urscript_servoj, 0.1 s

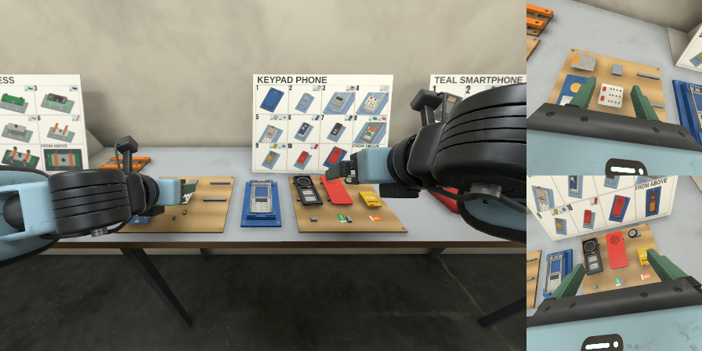R joints 116 42 -51 131 -128 108 67, 551 -194 114, 75 0 -67, 0 -100 0, 110. L joints 133 54 -90 129 -140 78 80, 598 212 43, 82 -2 -58, -2 -100 0, 62. Torso joints 209. Base. Head 0 35. Camera 263 0 316, 82 0 -58, 0 -100 0
servoj([2.0234, 0.7399, -0.8946, 2.2821, -2.2418, 1.8777, 1.1673]) # right
rq_move(0) # right
servoj([2.3138, 0.9462, -1.5647, 2.2530, -2.4369, 1.3535, 1.3890]) # left
rq_move(110) # left
set_torso([0.209])
set_base([0.000, 0.000, 0.0000])
set_head([0.0007, 0.6151])

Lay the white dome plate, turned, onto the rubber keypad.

servoj([2.2960, 0.9471, -1.5707, 2.2542, -2.4592, 1.3473, 1.3966]) # left
rq_move(120) # left
set_base([0.000, 0.000, 0.0001])
set_head([-0.0015, 0.6160])
